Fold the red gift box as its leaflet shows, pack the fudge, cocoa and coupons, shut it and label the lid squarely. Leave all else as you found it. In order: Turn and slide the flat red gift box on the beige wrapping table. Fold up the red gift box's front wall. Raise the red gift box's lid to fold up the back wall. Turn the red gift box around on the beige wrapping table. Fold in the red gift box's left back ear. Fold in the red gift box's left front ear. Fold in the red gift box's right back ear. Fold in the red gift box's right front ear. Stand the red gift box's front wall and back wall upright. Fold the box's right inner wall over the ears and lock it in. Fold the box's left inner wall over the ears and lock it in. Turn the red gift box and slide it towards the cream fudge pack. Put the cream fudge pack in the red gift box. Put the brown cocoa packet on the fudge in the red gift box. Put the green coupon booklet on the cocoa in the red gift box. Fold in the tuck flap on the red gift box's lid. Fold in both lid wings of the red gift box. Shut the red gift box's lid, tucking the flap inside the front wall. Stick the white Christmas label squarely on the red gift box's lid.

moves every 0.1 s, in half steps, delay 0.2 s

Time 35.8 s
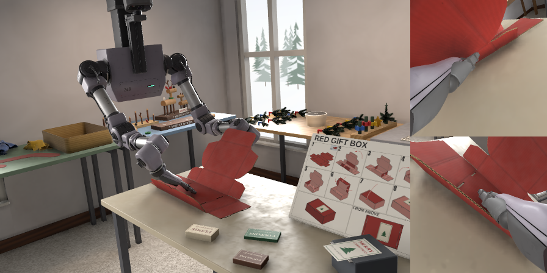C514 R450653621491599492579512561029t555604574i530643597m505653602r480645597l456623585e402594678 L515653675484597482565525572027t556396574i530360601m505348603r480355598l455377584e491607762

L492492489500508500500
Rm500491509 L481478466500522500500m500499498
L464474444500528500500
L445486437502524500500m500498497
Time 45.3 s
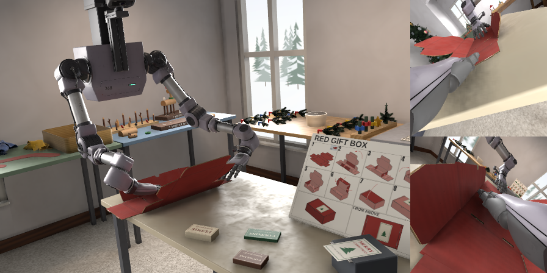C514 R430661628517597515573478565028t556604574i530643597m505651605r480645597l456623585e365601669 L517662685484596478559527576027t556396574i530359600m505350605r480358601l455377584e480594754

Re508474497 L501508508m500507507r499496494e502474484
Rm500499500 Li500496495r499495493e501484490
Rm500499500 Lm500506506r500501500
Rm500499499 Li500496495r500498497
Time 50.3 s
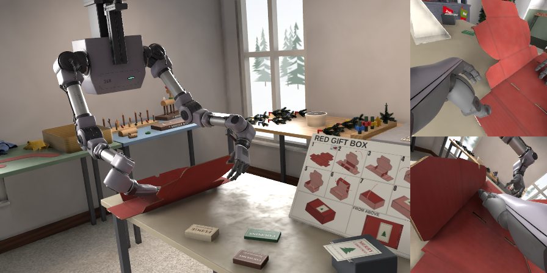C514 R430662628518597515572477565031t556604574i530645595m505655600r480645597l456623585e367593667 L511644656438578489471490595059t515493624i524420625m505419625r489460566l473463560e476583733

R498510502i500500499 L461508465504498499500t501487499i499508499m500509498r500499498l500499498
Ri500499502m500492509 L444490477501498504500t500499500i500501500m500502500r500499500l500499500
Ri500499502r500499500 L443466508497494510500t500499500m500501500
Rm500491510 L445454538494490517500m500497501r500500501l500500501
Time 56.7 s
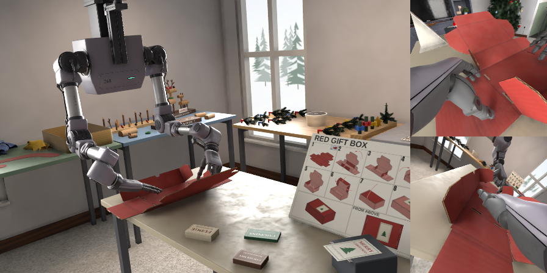C514 R413652617511598513582483555026t556604574i530644597m505646610r480645597l456623585e350594662 L484649662459588476461507592083t518503624i525406625m505406625r489459566l473462560e439600753

R454474458509524507500i500499500 L493518505500500500500t494496500m500500501
R477478465513528506500 Lt497493501i500503501m500503501r500500499l500500499
R496480470517532506500 L495518505t497490501i500504500m500504500r500500497l500500497
R507484475519534506500 Lt498492501i500503500
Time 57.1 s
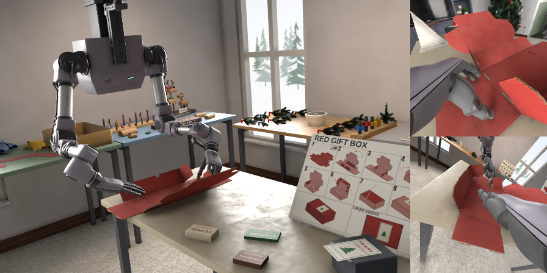C514 R400645606508598518591486538029t556604574i530643596m505653602r480645597l456623585e340591656 L484649662459588476460507592082t518503624i525406625m505405625r489459566l473462560e439600753

R511484478519534504500 Lt497491501r500500497l500500498
R511484478519534504500 Lt497492501m500503501r500500497l500500498
R511484478519534504500 Lt497493501i500499500m500502501l500500498
R511484476521534503500 Lt497495501i500498500r500499498l500499498
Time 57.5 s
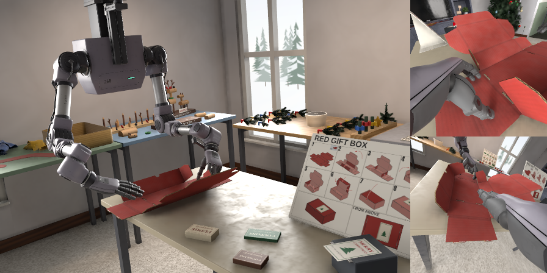C514 R402642601510595529598486513029t556604574i530643597m505653602r480645597l456623585e339590652 L484649662459588476461506592081t518504624i524410626m505406624r489459563l473462557e439600753

R509486479521534503500 Lm500501501
R509484479519534506500 Lr500500501l500500501
R509484479519532506500 Lt497492501i500501500m500502501
R511484478519534504500 Lt497490500i500502500m500503500r500500499l500500499
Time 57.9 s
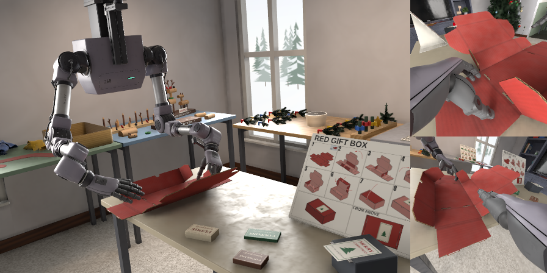C514 R405638596516590540598489486029t556604574i530643597m505653602r480645597l456623585e339588651 L485649662459588476461507592082t518504624i525408626m505406625r488458560l473461554e439600753

R511486478519534504500 Lt497489500m500504500r500499497
R509486481519534504500 Lt497490501l500499498
R509484479519534504500 Lt497491501i500499500m500503501
R506488483515526504500 Lt497493501m500503501
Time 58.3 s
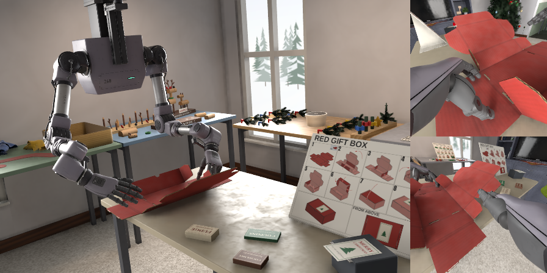C514 R408634592525584548592496460029t556604574i530643597m505653602r480645597l456623585e339588650 L484649662459588476461507592081t518503624i524410626m505405624r488458559l473461554e439600753

R503494492508514501500 Lt497494501i500498500m500502501r500501501l500500501
Lr500501502l500501502
Lt497495501m500501501r500501503
Li500499500r500500503l500501502
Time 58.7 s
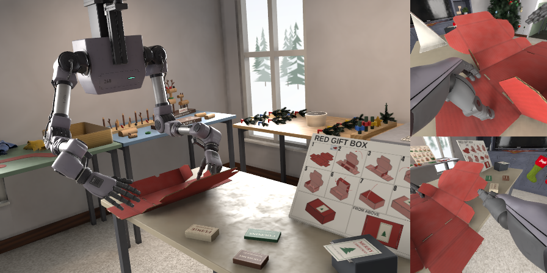C514 R410632589531580551584501446029t556604574i530643597m505653602r480645597l456623585e339588649 L485649662459588476461507592082t518504624i525408626m505406625r488459559l473461554e439600753

Lr500500503
Lt497494501l500500502
R496500503 Lt497492501i500501500m500502501r500501500l500500501
Lt497491501i500502500r500500498l500500499
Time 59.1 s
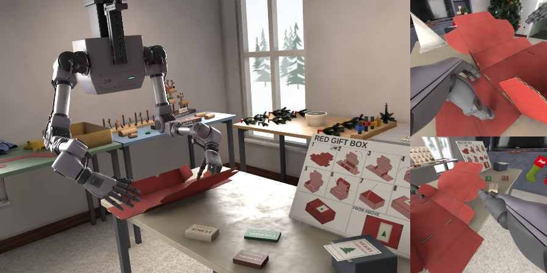C514 R410632589531581550584501446029t556604574i530643597m505653602r480645597l456623585e339588649 L485649662459588476461507592082t518504624i525407626m505406625r489459563l473462556e439600753

Lt497490501m500503501r500500497l500500498
Ll500500498
Lt497492500r500499498l500499498
Lm500502500
Rt508494503i500497505m500498502r500499501 Lt497492501i500499500
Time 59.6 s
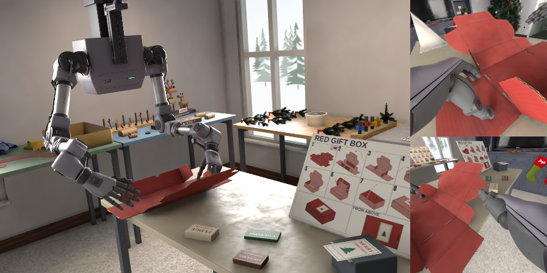C514 R410632589531581550584501446029t556604574i530643597m505653602r480645597l456623585e338588649 L484649662459588476461507592081t518504624i525409626m505406625r488459560l473461554e439600753

Rt522471518i498487514m500489510r502480515l501494506 Lr500500501
Rt516441537i497472523m500475519r507430520l508462519 Ll500500501
Rt484417545i497472520m500463518r509403486l516426504
Rt443417533m500469513r506424451l515427469
Rt448445515i499487506m500480505r502467455l508459458
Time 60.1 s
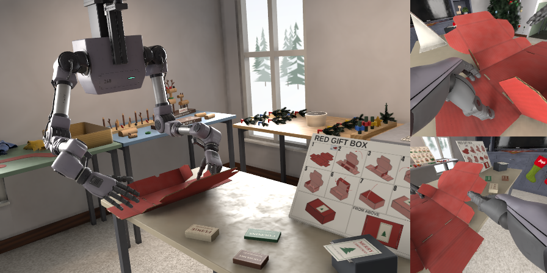C514 R410632589531581550584501446051t577563601i528623615m505634617r485595620l461597602e338588649 L484649662459588476461507592081t518503624i525408626m505406624r488458560l473461554e439600753

Rt469468499m500491501l502490471
Rt487486497m500496500r500499494
R498502500t492498499i500498501m500497500r500501495l500499496 Lt497493501
R504508497502500502500t495506500i500495501m500495500 Lt497494501
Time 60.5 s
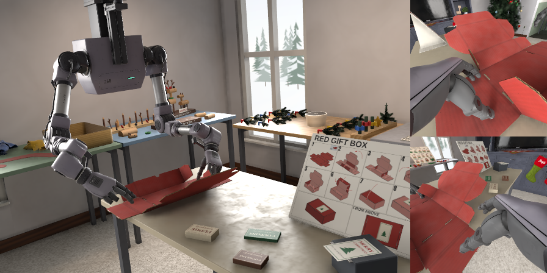C514 R410632589531581550584501446096t522492624i526606624m505607625r489539570l473538562e338588649 L484649662459588476461507592081t518503624i525408626m505406624r488458560l473461555e439600753

R512514496503500504500t498511501i499492501m500492500l500500499 Lt497495501i500499500m500501501r500501501l500501501
R516518496503500504500t500512500i499491500m500490500 Lr500501502
R516518496505500503500i499491500m500489500 Lt497494501m500501501l500501501
R514520496i499491500m500489500 Lt497491501i500501500m500502501
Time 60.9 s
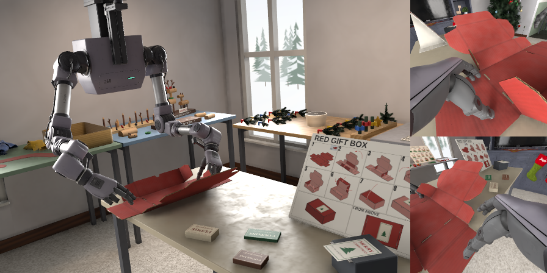C514 R411634588530580551584503447087t515497624i525598626m505600625r489540566l473537559e342587648 L485649662459588476461507592082t518504624i525408626m505406624r489459561l473462555e439600753

R515518494502500502500t499502498i499490500m500489500 Lt497490501i500502500m500503501r500499498l500499499
R516518496503502504500t499505500i499489500m500490500 Lt497489501m500504501l500499498
R515518494503502504500t500509500i499489500m500490500 Lr500500497
R513520494503500504500t500510500i500495500m500495500 Lr500499497l500499498
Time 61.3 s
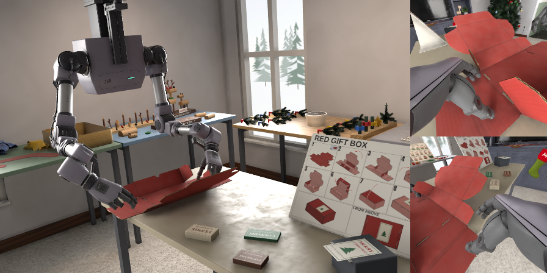C514 R415638587529579554584506447066t515505624i524586625m505586625r489540566l473538559e349586646 L484649662459588476461507592081t518503625i525409626m505406625r488459561l473461555e439600753

R515518494505500503500t500505500i500496500m500496500 Lt497491500m500503500
R515518494t500504500 Ll500500499
R513518494503500504500t500501500 Lt497492501i500499500r500500501
R514518496503500504500t500508499i500495499m500496499r500500498l500500499 Lt497493501m500502501r500501502l500501501
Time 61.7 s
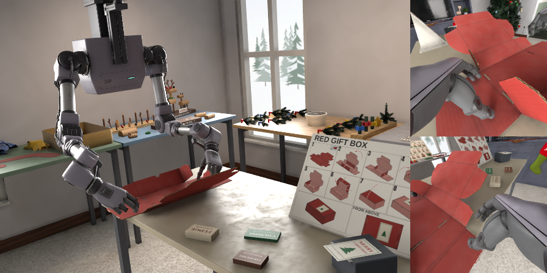C514 R418642586527578556584509446049t515514624i523578626m505578625r489540566l473538559e355583643 L484649662459588476461507592081t518503624i525409626m505406625r488458558l472460553e439600753

R516518496503500504500t500501500i500500499m500499500r500499500l500500501 Lt497494501r500501503l500501502
R516518496503500504500i500501500m500501500r500500501l500500501 Lt497495501i500499500m500501501l500501502
R520516499502500502500t500498501r500500501 Lr500501502l500500502
R537512521502500502500m500501500 Lt497496501i500499500r500501502l500500502
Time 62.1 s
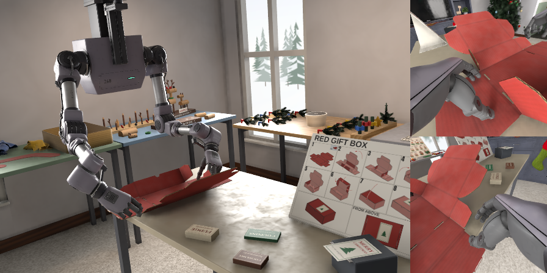C514 R421645585526578557584512447041t515519624i523574625m505575625r489540565l473538559e360580641 L484649662459588476461507592081t518504624i525408626m505406624r488459560l473461554e439600753

R551506546l500500499 Lt497495501r500501502l500500502
R526484559508506497500 Lt497492501m500501501r500500501
R484458559515512490500 Lt497490501i500502500m500502501r500500499l500500499
R466454565520514487500 Lt497488501i500503500m500504501r500499498l500500498
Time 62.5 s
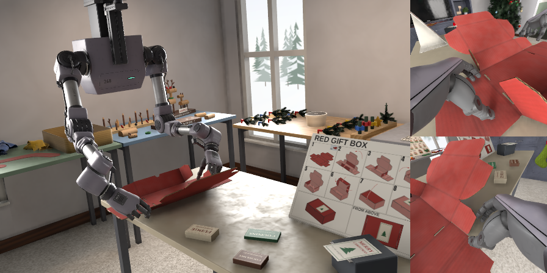C514 R430647591525577559583514447045t515517625i523577625m505577625r489540566l473538560e364583646 L485649662459588476461507592082t518504624i525407626m505406625r489460563l473462557e439600753

R482462579524516483500 Lr500500497
R513476583526516480500 Lt497490501m500504501r500500497l500500498
R541490577524516483500 Lt497492501i500499500m500503501r500499498l500499498
R564506558518510487500 Lt497494500i500498500m500502500
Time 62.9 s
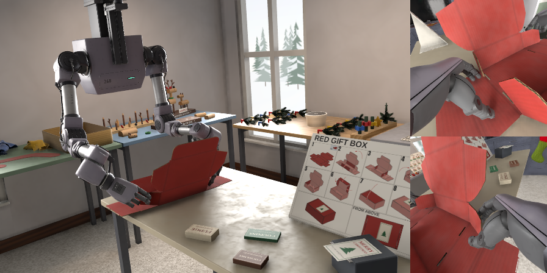C514 R427637605539565565578513439046t515517625i523577625m505577625r489540566l473538559e350593660 L485649662459588476461507592080t519503624i524410626m505406625r489459560l473462555e439600753

R574522538509504493500 Lr500500501l500500501
R567530519 Lt496495500i500498500r500501502
R552534509 Lt496496501m500501501r500501503l500501502
R507504495 Ll500501502
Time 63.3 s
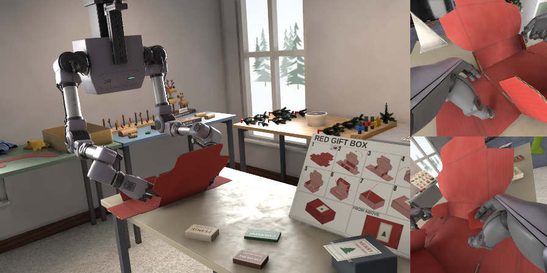C514 R439638615548555568575514436045t515517625i523576625m505576625r489540566l473538559e356595666 L485649662459588476461507592081t519503624i525409626m505405624r488458559l473461554e439600753

R462462485m500501501 Li500499500r500500502
R429454465497498505500 Lm500501501r500500502l500500502
R419468450493494507500 Lt496492501i500501500m500502501r500500501l500500501
R413486469485490506500 Lt497490501i500503500m500504501r500500498l500499499
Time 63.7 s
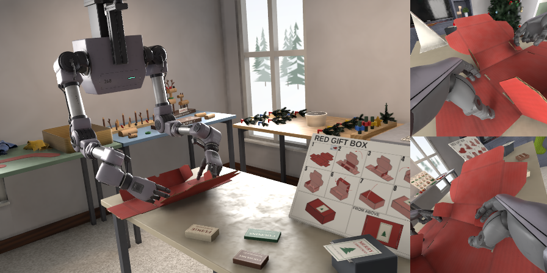C514 R441637614548555568575514436045t515517625i523576625m505577625r489540566l473538559e355595664 L485649662459588476461507592082t519503624i525407626m505406625r489459562l473462556e439600753

R402502509476486503500 Lt497488501i500503500m500504501l500500498
R398516540474484502500 Lt497489501r500500497l500500498
R399518544474484502500 Lt497490500r500499497l500500498
R407524547474486503500 Lt496493500i500499500m500503500l500499498
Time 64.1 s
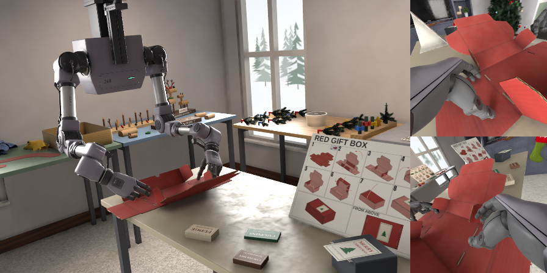C514 R422635611541566564580508440045t515517625i523576625m505577626r489540566l473538559e338595665 L485649662459588476460507592080t519502625i524410626m505406625r489459561l473462556e439600753

R418534553476490505500 Lt496494500i500498500m500502500r500499499
R442542560483496506500 Lt496495501r500500501l500500501
R466544561489500506500 Lt496496501i500498500m500501501r500501503
R507528552 Lr500501503l500501502
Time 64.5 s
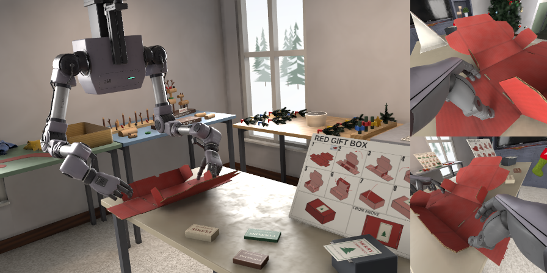C514 R403642621533578554584501446045t515517625i523576625m505577626r489540566l473538559e320595676 L485649662459588476461507592080t519502624i525408626m505406624r488458558l473461553e439600753

R545502534 Lt496497500r500501503l500500502
R562476496509498495500 Lt496496501l500500502
R561464461519496489500 Lt496495501i500501500m500502501r500500501l500500501
R566466453524494487500
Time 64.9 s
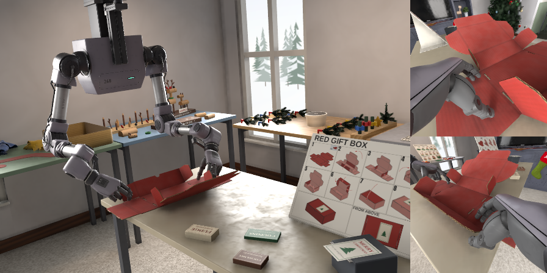C514 R407645630533579551584500446045t515517625i523576625m505577626r489540566l473538559e327598682 L485649662459588476460507592081t519502624i525407626m505406625r489460562l473462556e439600753

R581474469528492484500 Lt496492500i500502500m500503500r500499499l500500499
R579486505526494486500t500502499 Lt497489500i500503500m500504500r500500497l500500498
R573490534522494487500 Lr500500497
R551500564513496492500t501503499 Lt496491501i501500500m500503501r500500497l500500498
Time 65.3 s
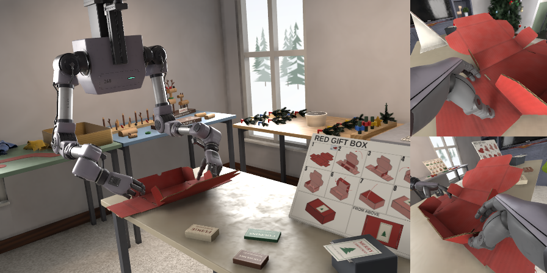C514 R423638623537565566587501450047t515515625i523576625m505577626r489540566l473538559e342597670 L485649662459588476460507592080t519502625i525409626m505406625r489459562l473462556e439600753

R529510579506500497500m500500499 Lt496493501i500498500m500502501r500499498l500499498
R507522580t502502500 Lt496494501r500499500l500499499
R495526565 Lt496495501i500498500m500501501r500500502l500500501
R488502514
